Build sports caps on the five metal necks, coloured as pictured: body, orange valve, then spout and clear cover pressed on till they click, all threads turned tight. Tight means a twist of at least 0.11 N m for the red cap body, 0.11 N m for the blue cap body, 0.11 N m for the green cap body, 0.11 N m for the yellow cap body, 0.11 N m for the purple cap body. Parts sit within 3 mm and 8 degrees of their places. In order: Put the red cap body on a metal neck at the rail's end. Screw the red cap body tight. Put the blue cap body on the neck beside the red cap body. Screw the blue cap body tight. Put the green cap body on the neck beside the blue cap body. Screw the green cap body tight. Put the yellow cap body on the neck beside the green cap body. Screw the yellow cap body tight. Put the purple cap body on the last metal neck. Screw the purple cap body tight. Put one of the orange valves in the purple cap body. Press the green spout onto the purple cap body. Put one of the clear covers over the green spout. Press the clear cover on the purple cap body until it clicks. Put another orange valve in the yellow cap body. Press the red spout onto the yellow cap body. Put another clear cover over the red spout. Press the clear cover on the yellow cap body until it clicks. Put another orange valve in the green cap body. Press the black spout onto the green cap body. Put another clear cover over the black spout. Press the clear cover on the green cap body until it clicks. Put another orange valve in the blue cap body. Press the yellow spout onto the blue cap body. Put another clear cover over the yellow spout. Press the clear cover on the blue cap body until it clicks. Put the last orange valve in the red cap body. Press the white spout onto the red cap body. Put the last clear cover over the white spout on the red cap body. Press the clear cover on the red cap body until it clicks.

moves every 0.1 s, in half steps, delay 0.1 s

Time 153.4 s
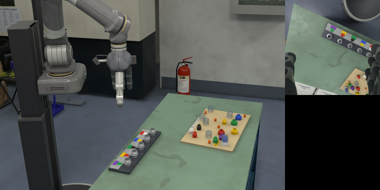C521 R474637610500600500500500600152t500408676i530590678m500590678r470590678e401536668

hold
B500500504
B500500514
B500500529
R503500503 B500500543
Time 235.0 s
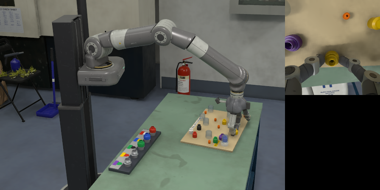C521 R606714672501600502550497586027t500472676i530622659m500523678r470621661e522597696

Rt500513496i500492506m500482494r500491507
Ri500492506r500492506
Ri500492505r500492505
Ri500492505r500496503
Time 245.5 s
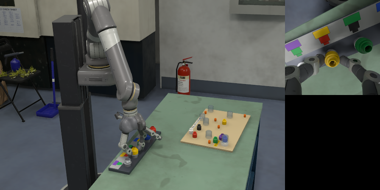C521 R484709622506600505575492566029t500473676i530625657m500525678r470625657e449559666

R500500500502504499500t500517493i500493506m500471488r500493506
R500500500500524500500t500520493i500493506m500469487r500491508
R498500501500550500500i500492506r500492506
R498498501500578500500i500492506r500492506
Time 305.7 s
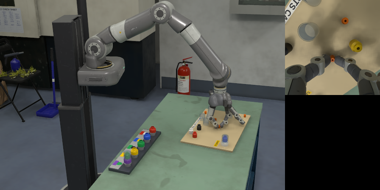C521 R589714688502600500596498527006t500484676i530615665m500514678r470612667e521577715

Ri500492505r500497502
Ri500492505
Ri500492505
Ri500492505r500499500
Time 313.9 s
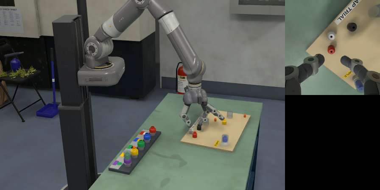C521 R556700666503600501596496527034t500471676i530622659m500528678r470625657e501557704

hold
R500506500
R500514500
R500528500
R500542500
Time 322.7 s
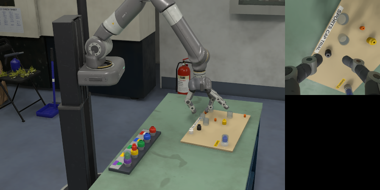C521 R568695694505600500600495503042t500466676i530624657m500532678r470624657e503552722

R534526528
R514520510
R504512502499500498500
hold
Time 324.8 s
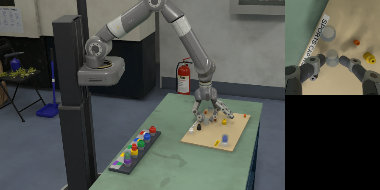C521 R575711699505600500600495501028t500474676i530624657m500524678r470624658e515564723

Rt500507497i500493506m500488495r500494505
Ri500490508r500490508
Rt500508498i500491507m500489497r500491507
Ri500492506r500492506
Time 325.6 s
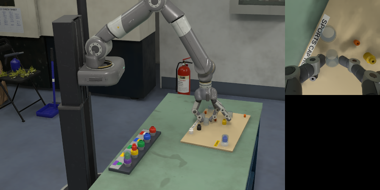C521 R575711699505600500600495501025t500474675i530608670m500522677r470608670e515564723

R500490500
R497476499
R488452491e474466507
R475430478e459452502
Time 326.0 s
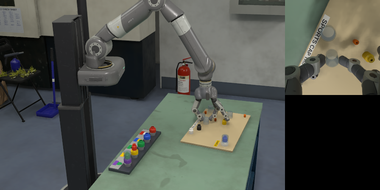C521 R575709699505600500600495501025t500474675i530601674m500522677r470601674e514562724

R449424456e443442488
R425428436e433442475
R409446422503500501500e435450467
R404468416e441464461
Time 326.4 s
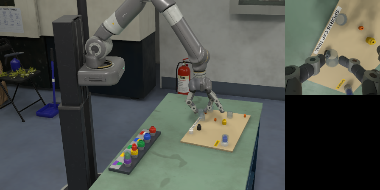C521 R564693690506600500600494502025t500474675i530600674m500522677r470600674e502550722

R400486414
R399496412
R399500412
R400502414
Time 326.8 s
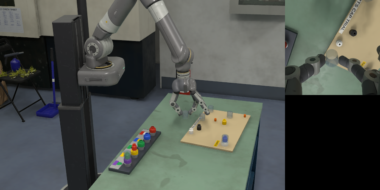C521 R542688672506600501600494502025t500474675i530600675m500522677r470600674e489544712

R400502414
R398500415
R400500414
R400500414
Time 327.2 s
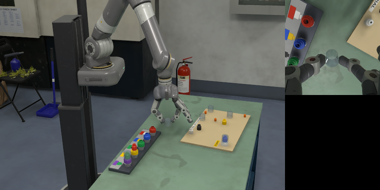C521 R520689653506600501600494501025t500474675i530600675m500522677r470600674e480542702

R400500414
R401500415
R408502423
R419504430
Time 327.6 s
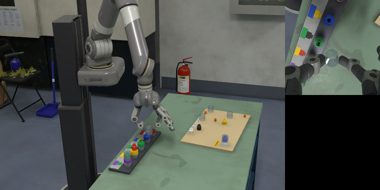C521 R498689634506600501600494502025t500474675i530600675m500522677r470600674e470543691

R442506451
R465508470
R485506488
R498504497
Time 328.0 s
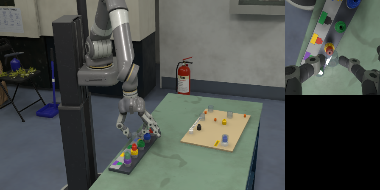C521 R484690622506600501600494501025t500474675i530600675m500522677r470600674e464546684

R501504502
hold
hold
hold
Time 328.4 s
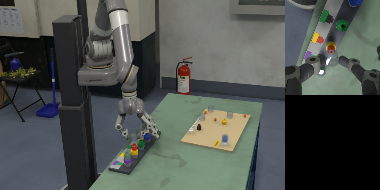C521 R484691622505600501600495501025t500474675i530600675m500522677r470600674e465547684

R500506500502500499500
R500514500
R499526498
R500532500
R500532500
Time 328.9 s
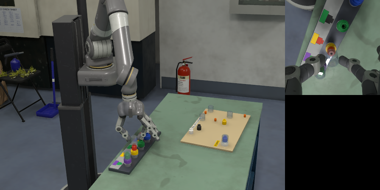C521 R484694622506600502600494501025t500474675i530600675m500522677r470600674e465548682

R500528500
R500522500
R500518500t500506498m500492497
R500512500500500500500t500502499m500497499
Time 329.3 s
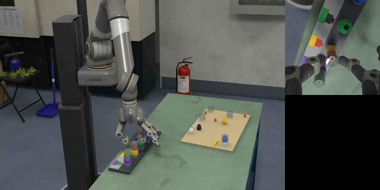C521 R484700622506600502600494501025t500474675i530600675m500522677r470600674e466552678

Rt500499500m500501500
Rt500497500m500502500
R500500500t500496500m500503500
R500492500
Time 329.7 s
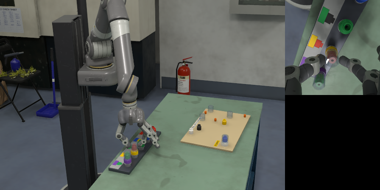C521 R484702622506600502600494501028t500473675i530600675m500524677r470600674e466553677

R501486502i500502499m500502500r500502499
R502478503499500503500i500513492m500502501r500513492
R501472502496500505500t500503501i500524482m500498501r500524482
R503476501i500521484m500497501r500521484
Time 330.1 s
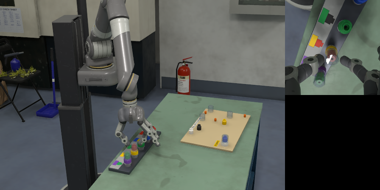C521 R484699622505600502600495501033t500470675i530603673m500527677r470604673e466551679

R501484502m500495500
Rt500505500m500495500
Rt500505500m500495500
R500504500t500505500m500495500
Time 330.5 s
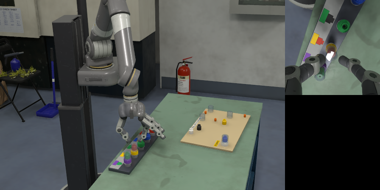C521 R484695622504600500600496501026t500474676i530624657m500523678r470624657e467549682

R500506500t500505500m500495500
R500512500t500505500m500495500
R500518500t500505500m500495500
R500520500t500505500m500496500
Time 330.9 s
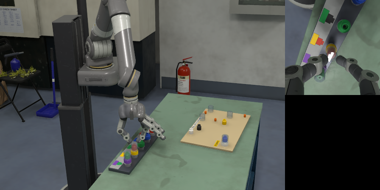C521 R484697622504600500600496501014t500479676i530624657m500517678r470624657e467550681

R500524500t500505500m500499500
R500528500t500502499i500499501m500495498r500499501
R501530502t500504498i500496504m500491497r500496504
R503526501i500494505r500494505
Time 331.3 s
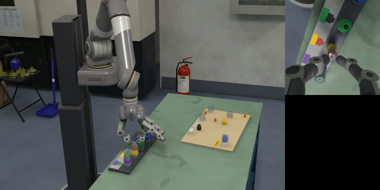C521 R484698622504600500600496501012t500482676i530624657m500517678r470624657e467550680

R503518501t500503500i500495504m500493499r500495504
R501500502t500501500i500501499m500498500r500501499
R500482500t500500501i500505496m500501500r500505496
R500482500t500498500m500503500
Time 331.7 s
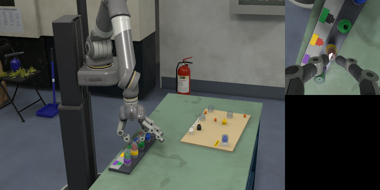C521 R484698622504600500600496501013t500480675i530619662m500516678r470619661e467550681

Rt500496500m500506500
Rt500495500i500501499r500501499
Ri500501499r500501499
R500498500m500502501
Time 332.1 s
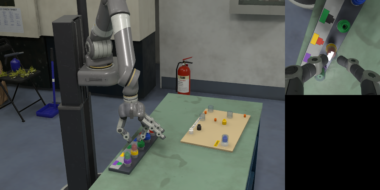C521 R484695622504600500600496501020t500478675i530624658m500521677r470624658e467549682

R500490500
R503484501
R512488509500504500500
R526494524500510500500
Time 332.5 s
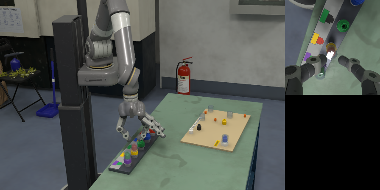C521 R484693622504600500600496501024t500476675i530624657m500523678r470624657e466548683

R552498543501520502500
R576500561501528502500e553492545
R592500577501534502500e562492555
R601500583500538500500
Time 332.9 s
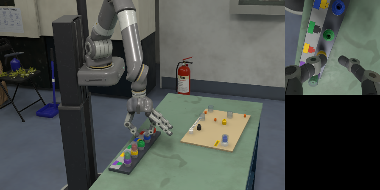C521 R495693631503600500599497487024t500476675i530624657m500523678r470624657e473546689

R603500587500538500500
R603500587501538502500
R603500587501538502500
R602500585500538500500
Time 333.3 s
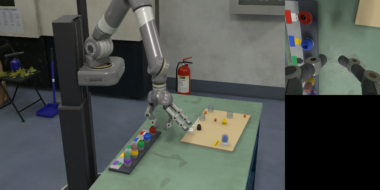C521 R517693650502600500591498459024t500476675i530624657m500523678r470624657e486545703

R602500585502538499500
R605500586502538499500
R604500584500538500500
R602500585500538500500
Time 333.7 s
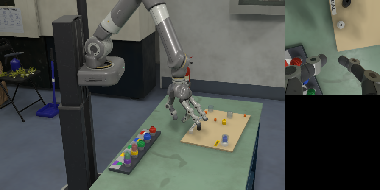C521 R540693668502600499575498434024t500476675i530624657m500523678r470624657e498548718

R602500585500538500500
R602500585500538500500
R604502584500538500500
R602504585499538498500
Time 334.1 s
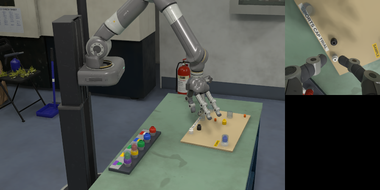C521 R563693687500600499553499415024t500476675i530624657m500523678r470624657e508554733

R594512580499534498500
R584520571501530497500
R560528548502522499500e532548537
R536528527502514499500e524538523
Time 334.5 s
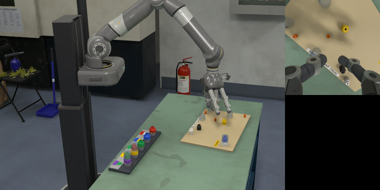C521 R583695705500600498528498404024t500476675i530624657m500523678r470624657e517565746

R516522511e511520507
R504512502e504506500
R499504498499500498500e501500497
hold
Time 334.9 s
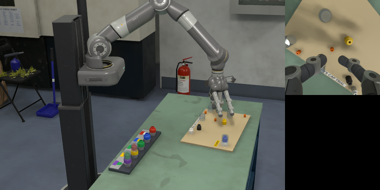C521 R589700709500600499522499403024t500476675i530624657m500523678r470624657e521571750

hold
hold
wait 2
R499500498
hold
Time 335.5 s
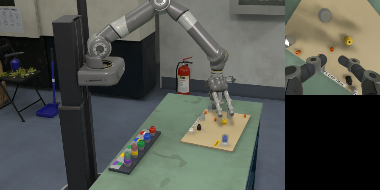C521 R588700708501600498522498402024t500476675i530624657m500523678r470624657e520570749

hold
hold
R500510500
R500522500
R500538500
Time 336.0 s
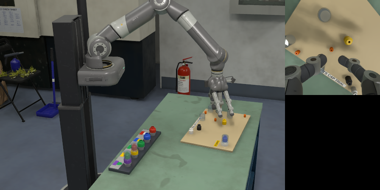C521 R588701708501600498522498403024t500476675i530624657m500523678r470624657e521571749

R501546502
R500544500
R500538500t500503501m500495500
R500526500t500504501
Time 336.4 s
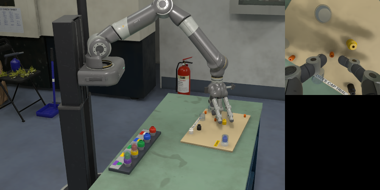C521 R588710708500600498522498403024t500476675i530624657m500523678r470624657e524576748

R500514500t500504500m500494500
R500506500t500506500m500494500
R499504498t500506500m500494500
Rm500494500
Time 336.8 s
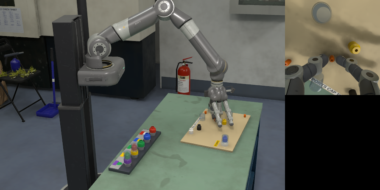C521 R589714708501600498522498402014t500480676i530624657m500516678r470624657e525579748

R500502500t500501499m500498499
Rt500504498i500498502m500493497r500498502
Rt500507496i500493506m500488494r500493506
Rt500509496m500485493
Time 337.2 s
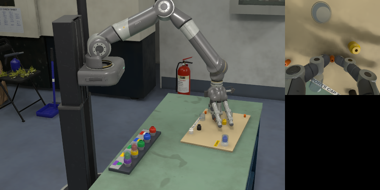C521 R588714708501600498522498402008t500482676i530624657m500514678r470624657e525579748

Ri500492506r500492506
Ri500492506m500486494r500492506
Ri500492506r500492506
Ri500492505r500492505
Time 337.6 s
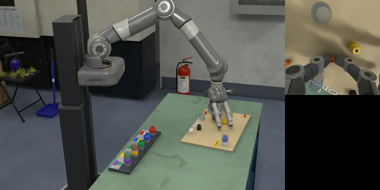C521 R588714708501600498522498402007t500483675i530615665m500513678r470615665e525579748

Ri500492505r500492505
Ri500492505r500492505
Ri500492505r500492505
Ri500493504r500492504
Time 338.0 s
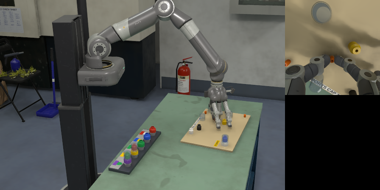C521 R588714708501600498522498402007t500483675i530605671m500513678r470606671e525579748

hold
hold
Ri500498501r500496501
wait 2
R500488500
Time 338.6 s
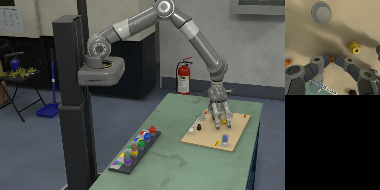C521 R588714708501600498522498402007t500483675i530598675m500513678r470595676e525579748

R496474498
R488450491
R471432480
R445428461
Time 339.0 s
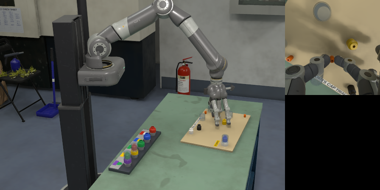C521 R587708708501600498522498403006t500483675i530598675m500513678r470594676e523574748

R422436442
R405458430
R395478426
R392492424
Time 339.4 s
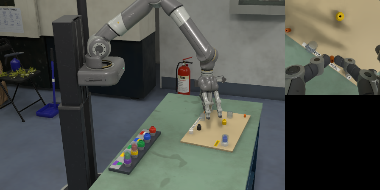C521 R572695696501600498522498403006t500483675i530598675m500513678r470594676e513560743

R392498424
R391500422
R392500421
R393500422
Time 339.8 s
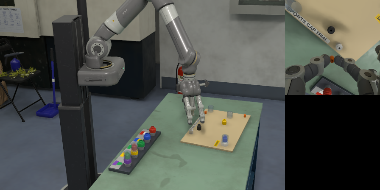C521 R548694679501600498522498403006t500483675i530598675m500513678r470594676e505551731

R392502424
R392500424e471488445
R392500424e471492445
R393500422
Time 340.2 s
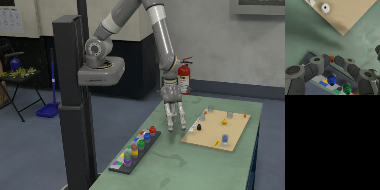C521 R524694662501600498522498403006t500483675i530598675m500513678r470594676e497547718

R393500422
R399500428
R411504440
R438508456
